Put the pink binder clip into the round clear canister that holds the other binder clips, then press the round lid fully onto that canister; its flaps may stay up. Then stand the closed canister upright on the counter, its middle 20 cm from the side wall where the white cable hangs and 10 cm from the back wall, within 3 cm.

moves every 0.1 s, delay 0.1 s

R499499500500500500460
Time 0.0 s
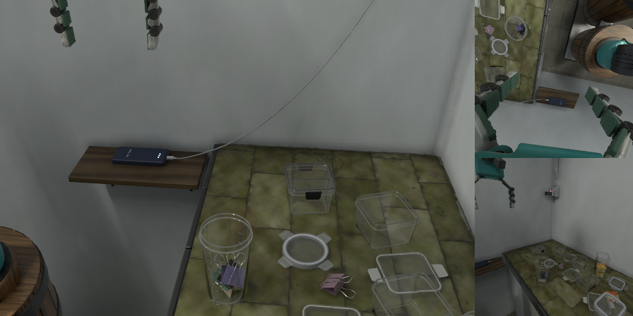C533 R456565428500600500401500511116

R505504498500500500460
R516511495500500500460
R527521493500506500460
R534530492500515500460
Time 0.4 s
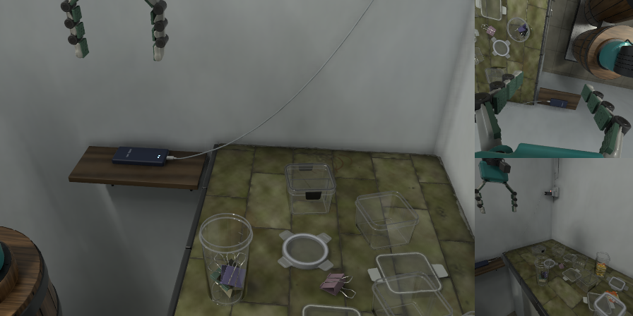C533 R461568426500600500401500512098

R538534491500522500460
R539535490500526499500
R539535490500528499500
R538534491500528500500
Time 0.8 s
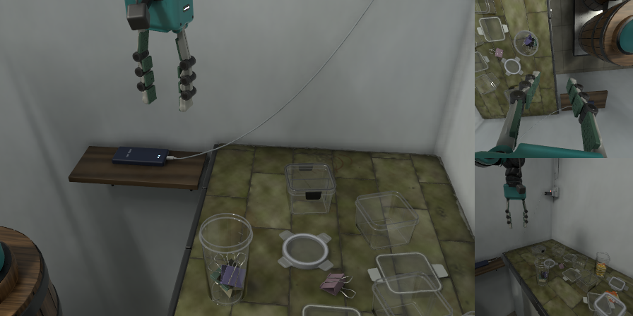C533 R478584423500600500411500545052

R539533491500528500500
R540532490499528499500
R541532490499528499500
R541532490500528499500
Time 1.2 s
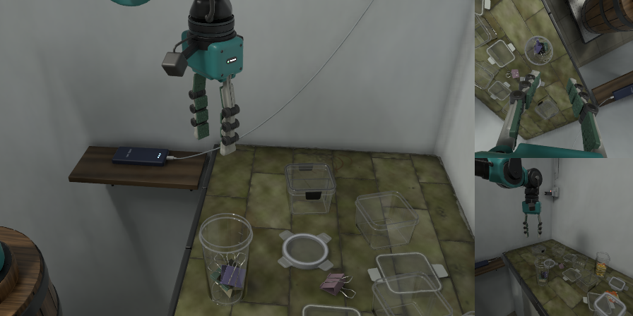C533 R496600418500600500438500578052

R541531490500528499500
R541531490500528499500
R541531491500528500500
R540531490500528500500
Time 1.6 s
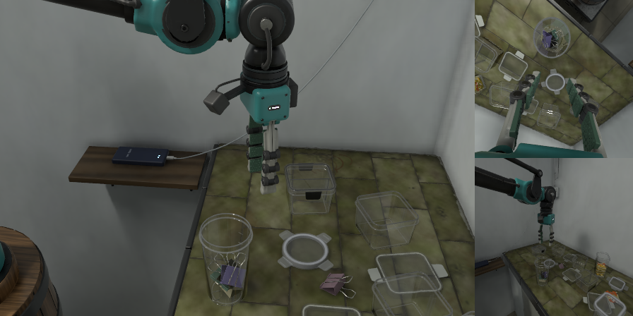C533 R515614414500600500476500597052

R540532490500528499500
R540533490500528499500
R539534491500527499500
R537536492500527500500
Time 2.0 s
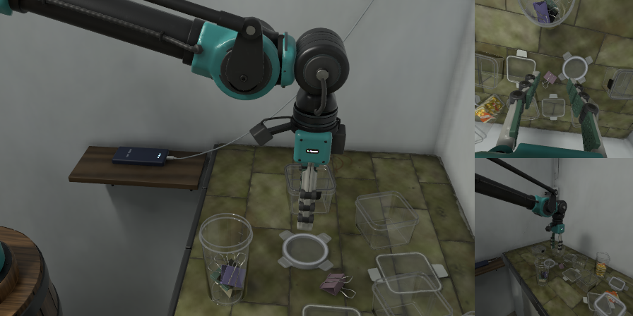C533 R533630410500600500519500598052

R532539493500528500500
R527543494499527499500
R517539495499519499500
R508530498500508499500
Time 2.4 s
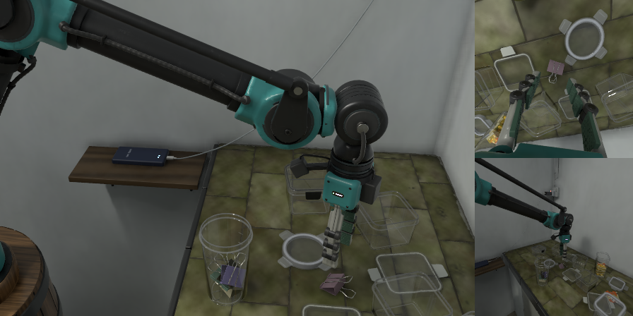C533 R547648407500600500556500583052

R501518499
R499506500
R499499500500500500500
hold
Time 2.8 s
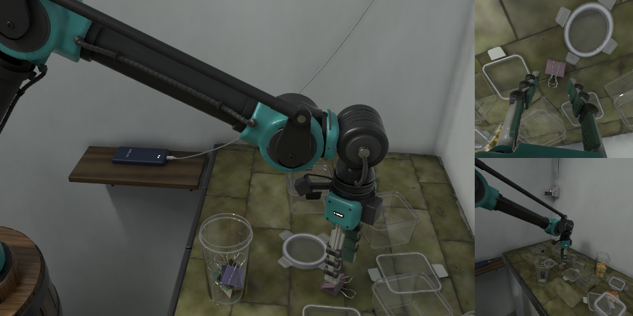C533 R548655407500600500559500581052

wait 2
R499498499
R498497499
hold
R499498500
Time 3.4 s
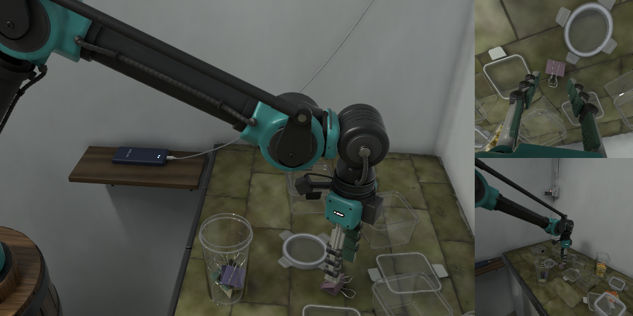C533 R548655407500600500559500581052

hold
hold
R499506500
R499515500
R500519500
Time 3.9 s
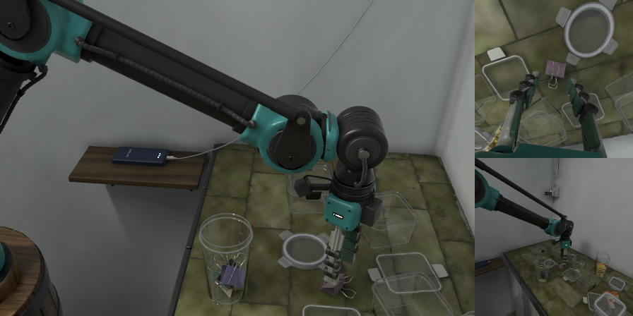C533 R547657407500600500559500581052

R500519500
R499515500
R499509500
R499503500
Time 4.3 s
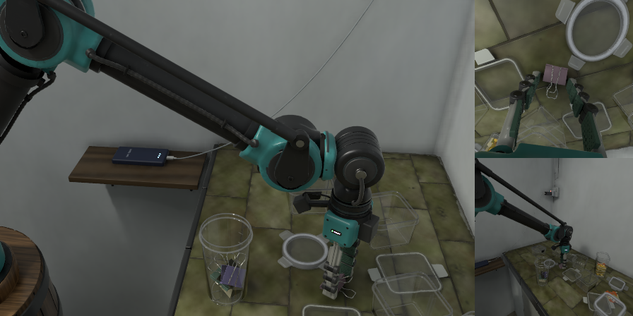C533 R548665407500600500559500581052

hold
hold
hold
R499499499500500500481
hold
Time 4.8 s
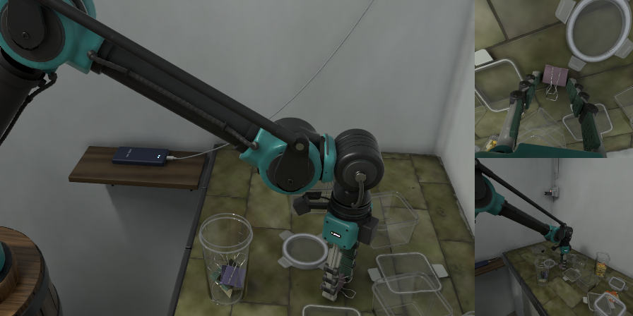C533 R548666407500600500559500581052

R499498500
hold
hold
hold
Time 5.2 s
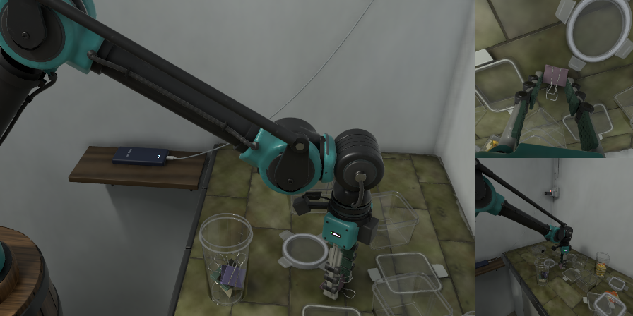C533 R548666407500600500559500581040

hold
hold
R499492499500500500490
R498481499
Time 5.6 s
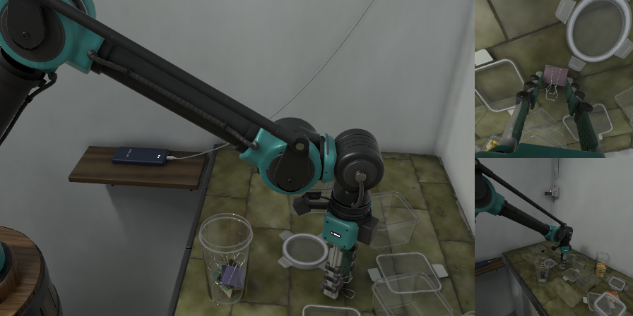C533 R548666407500600500559500581040

R494467499500498500500
R487457499500495500500
R480452499500494499500
R475452498500493499500
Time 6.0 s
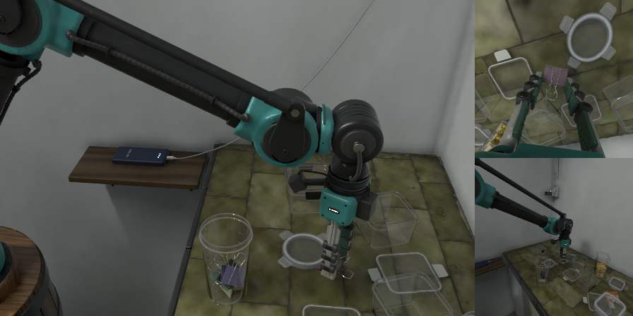C533 R544651407500600500555500584040

R470454497500493500500
R466458497500493500500
R461462498500493500500
R457467498500494501500
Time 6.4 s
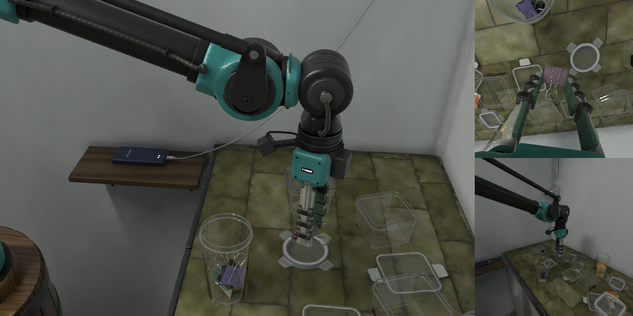C533 R531632406501600500546500589040

R454474499500494501500
R450482499500493500500
R450491499500494500500
R454501499500496501500
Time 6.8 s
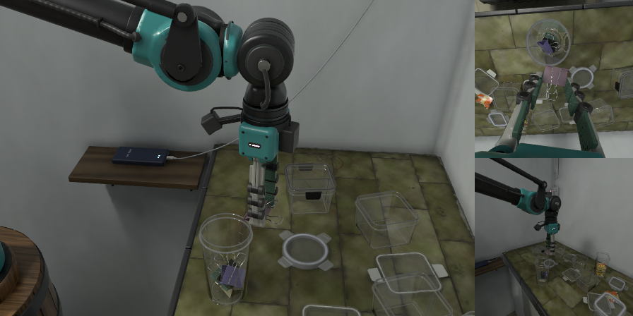C533 R510622405501600500537500593040

R466507499500498501500
R481508499
R492506500
hold
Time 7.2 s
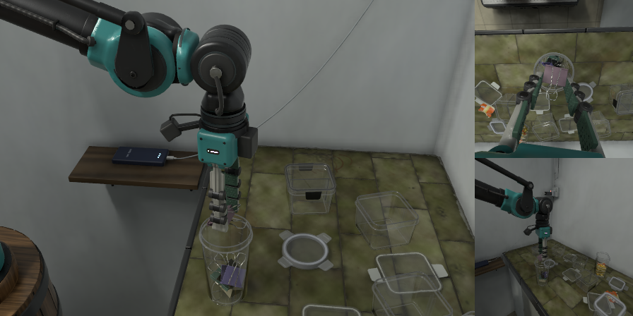C533 R498625405500600500534500594040

hold
hold
R499506499
R500514499
R500517499
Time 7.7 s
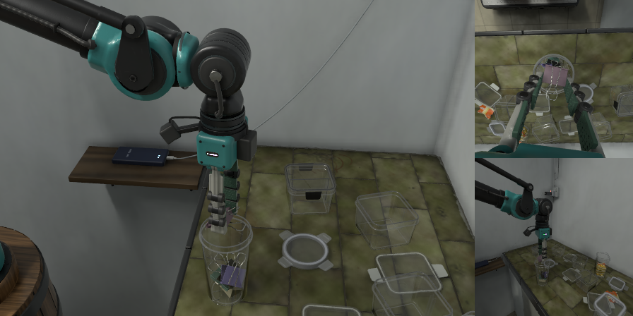C533 R498627405500600500534500594040

R499514500
R499507500
R499501500
hold
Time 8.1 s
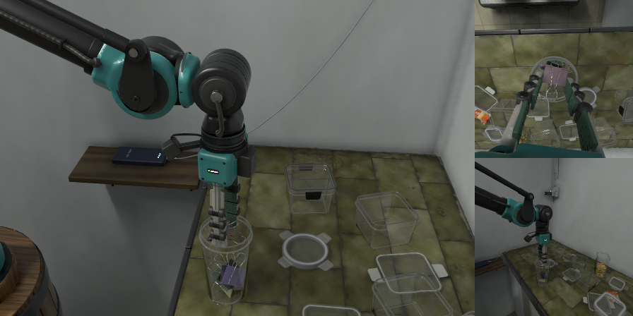C533 R498633405500600500534500594040

hold
R499499500500500500510
R499499500500500500506
hold
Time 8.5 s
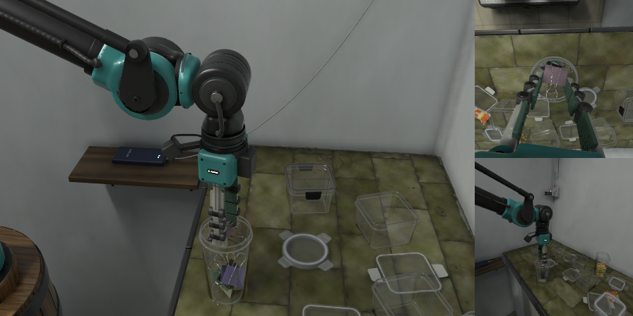C533 R498633405500600500534500594040

hold
hold
hold
R499493499
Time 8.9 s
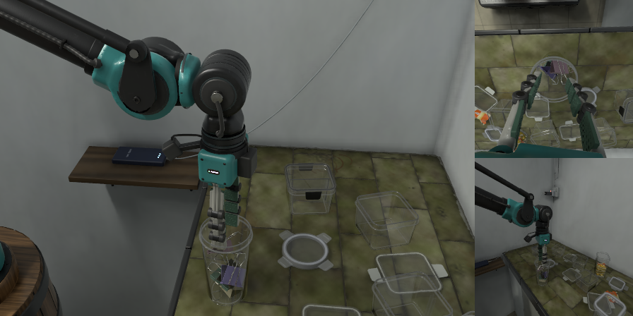C533 R498633405500600500534500594046

R499483499
R500479501
R502483503
R510487509500498498500
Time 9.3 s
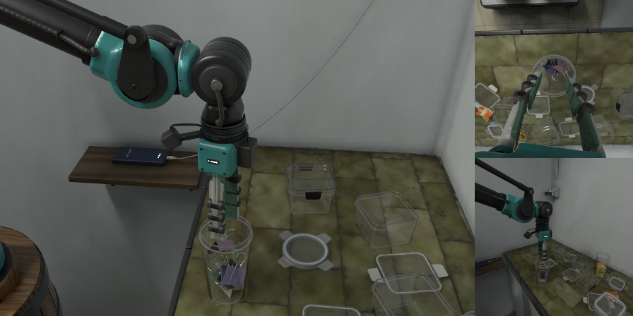C533 R498628405500600500534500594046

R520490518499496494500
R528494527498494491500
R532500533498493490500
R533509534498492489500
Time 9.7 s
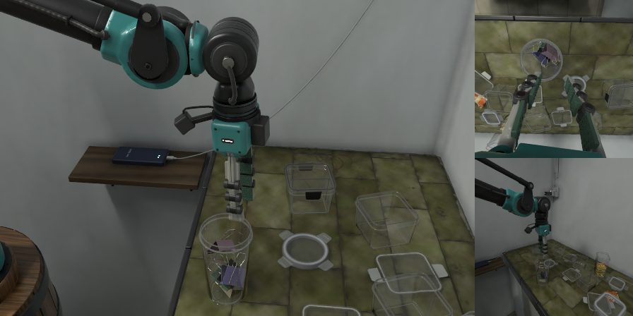C533 R506624413507600498529500596046

R532517533498492488500
R529525528498493488500
R525533522498493488500
R520533513498493490500
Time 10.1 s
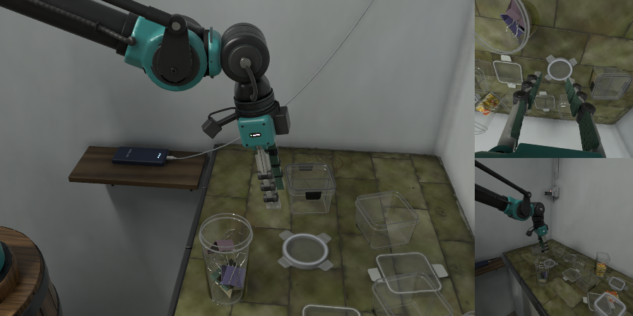C533 R520631427523597496518499598046

R513526506499495493500
R506516501
R501506500
hold
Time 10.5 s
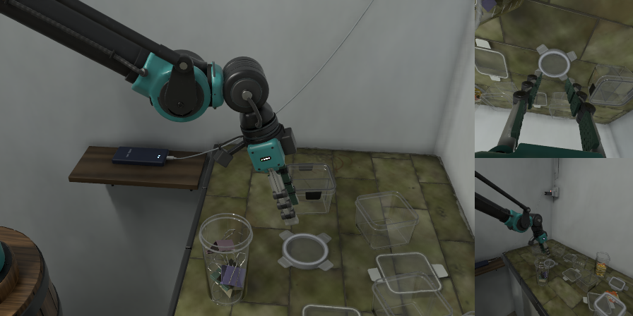C533 R527643431534594496511500599046

hold
hold
R502506499500500499540
R505514499500500499540
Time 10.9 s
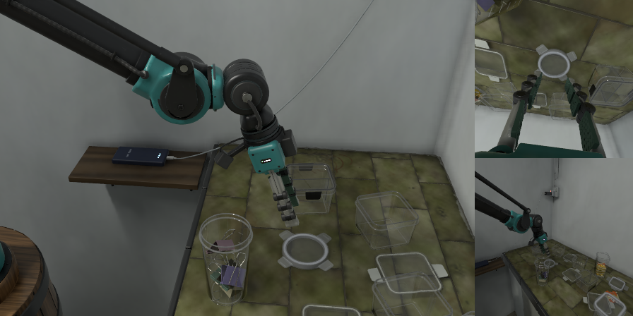C533 R527644431534594496511500599046

R506517499500500500540
R506518499500500500540
R506517498500500500540
R506517498500500500540
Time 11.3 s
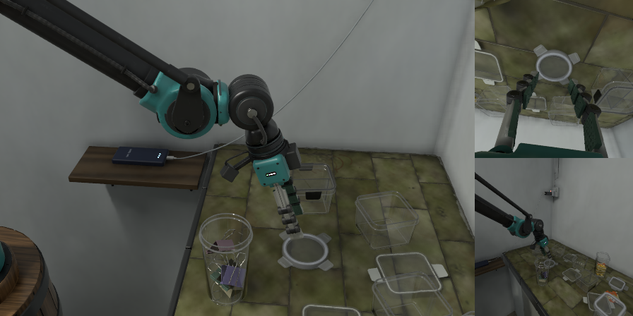C533 R530652430534594496511500599064

R506518499500500500529
R506518499
R506517499
R506516499
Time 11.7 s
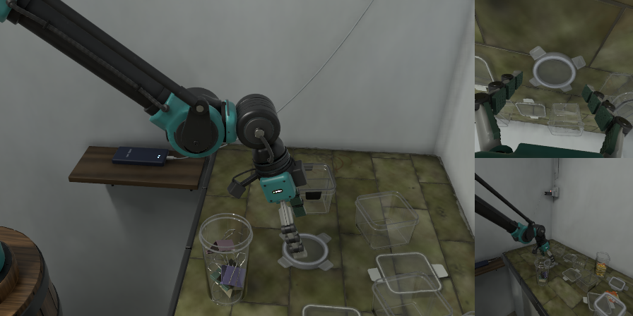C533 R533660430534594496511500599106

R505514499
R503510499
R501505499
hold
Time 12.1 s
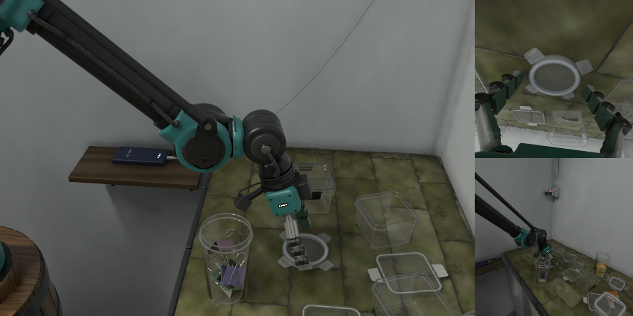C533 R536667430534594496511500599106

hold
R499498500500500500474
hold
hold
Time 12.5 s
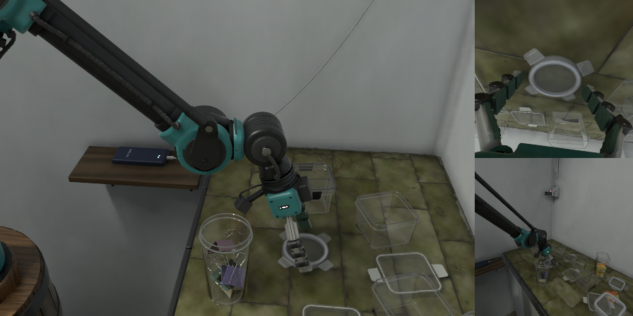C533 R536667430534594496511500599106

hold
hold
hold
hold
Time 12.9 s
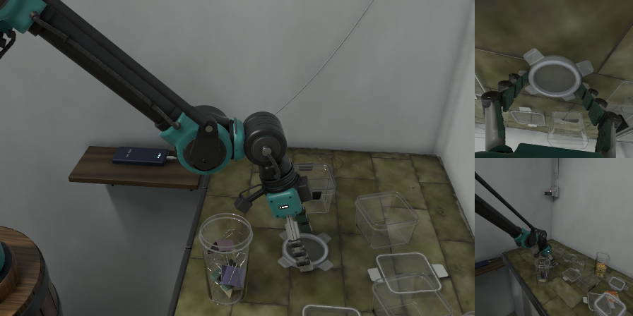C533 R536667430534594496511500599091

hold
R499497500
R499485500
R499471499
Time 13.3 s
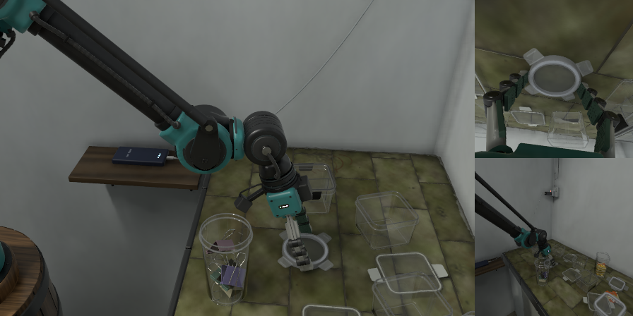C533 R536666430534594496511500599090

R496457498
R493448497
R487446494
R481448490
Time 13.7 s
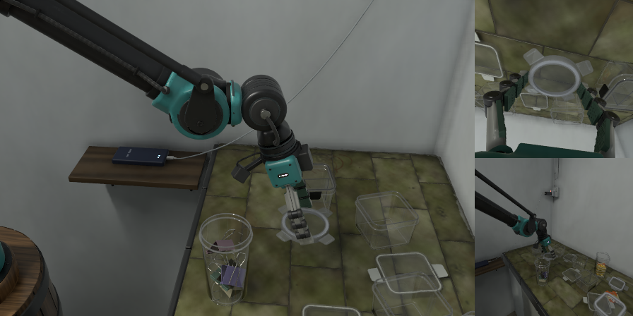C533 R534647429534594496511500599090

R473453484
R467460480
R462468475
R458475472
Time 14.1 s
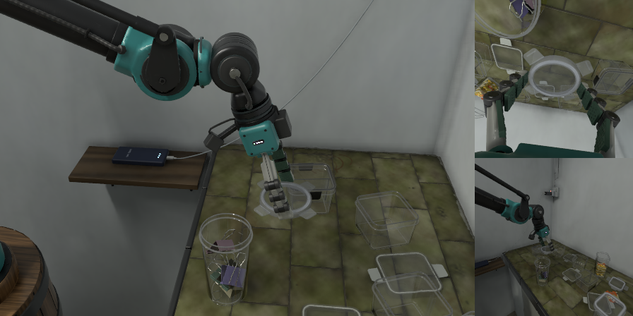C533 R521628422534594497511500599090

R455484470
R455492470
R463501474
R473508481
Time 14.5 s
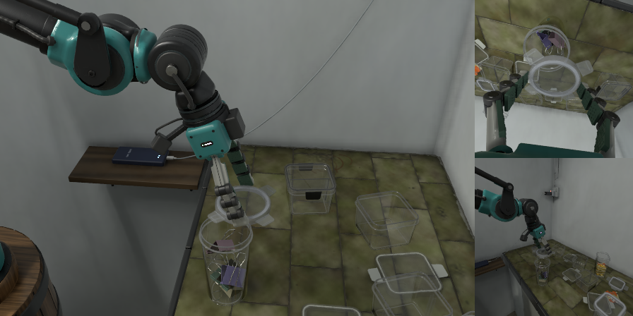C533 R503623409535594497511499599090

R486511490
R495511496
R499507499
R499501500
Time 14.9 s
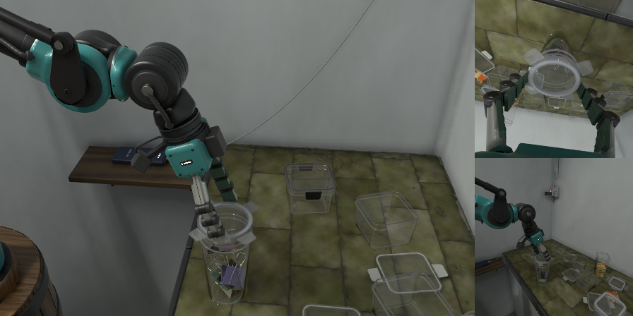C533 R498628405534594496511500599090

hold
hold
R495500500499500493500
R492501501498500486500
R493502501499500488500
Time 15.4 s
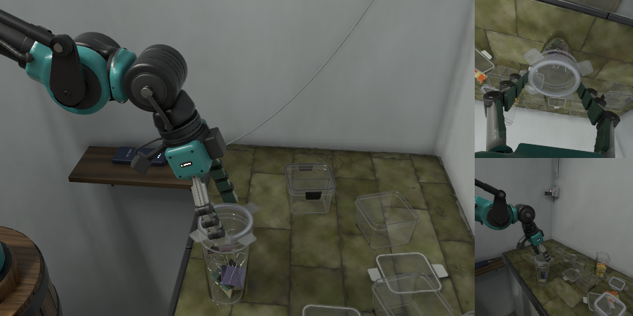C533 R497628405538593496511500599090

R497502500500500495500
R502501499
R504500499
R504500499
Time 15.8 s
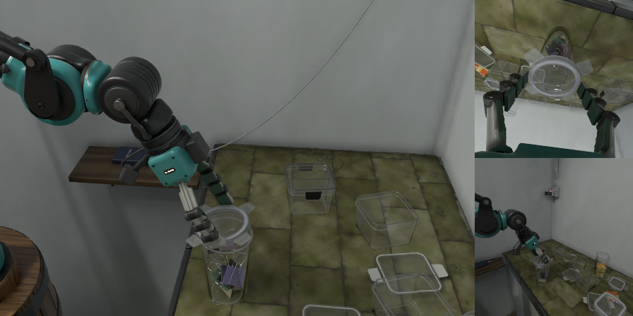C533 R496630405547588495511500599090

R503500499500500501500
R501500500500500504500
R501501500501500507500
R500502499501500509500
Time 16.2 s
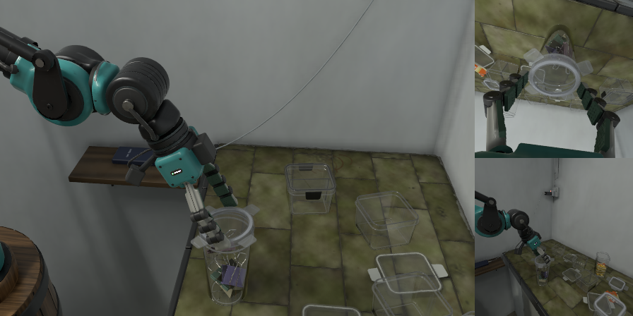C533 R498630405545589495511500599090

R499502499501500509500
R498501500501500506500
hold
R498499500
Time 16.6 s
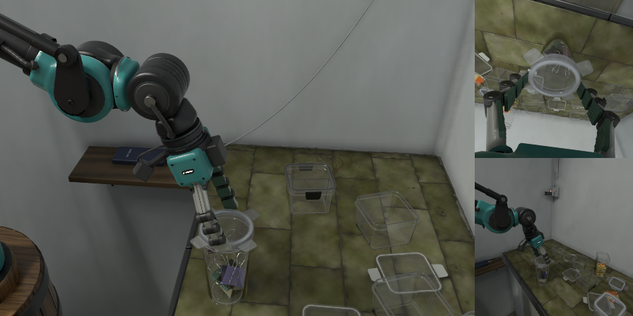C533 R498632405534594496511500599090

hold
hold
R499501500
R499504500
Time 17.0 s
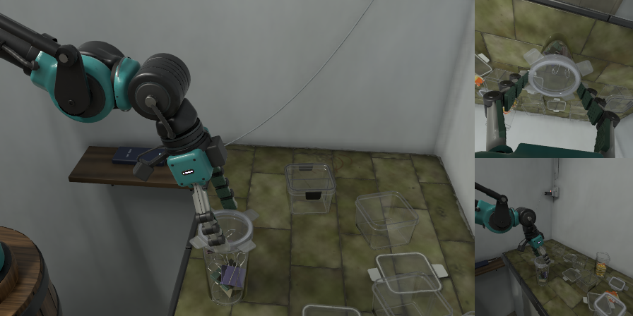C533 R498632405534594496511500599090

R500505499
R500505500
hold
hold
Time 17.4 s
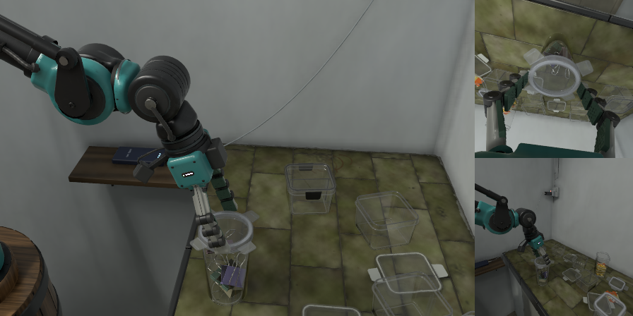C533 R498633405534594496511500599090

R499502499500500500500
R499500500
R499499500
hold
hold
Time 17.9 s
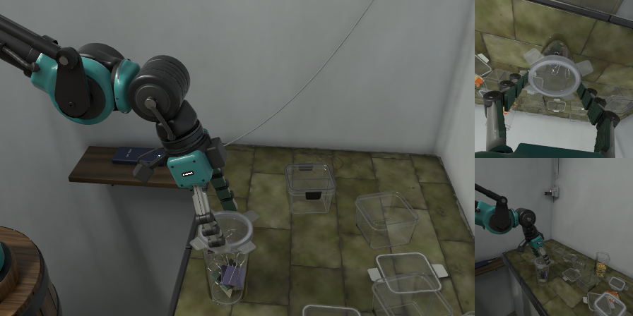C533 R498632405534594496511500599090

R499493500
R500487500
R505485505
R512487512
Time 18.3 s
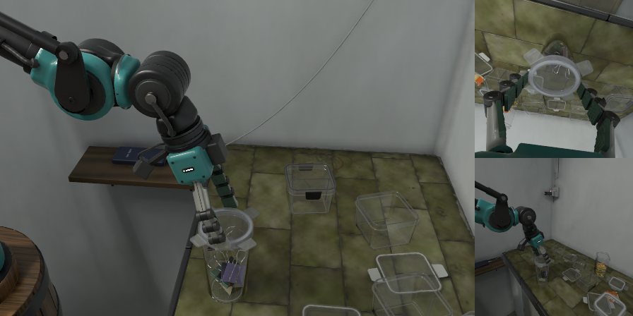C533 R498630405534594496511500599090

R523485521
R533482527
R537481530500499499500
R538481531501498499500
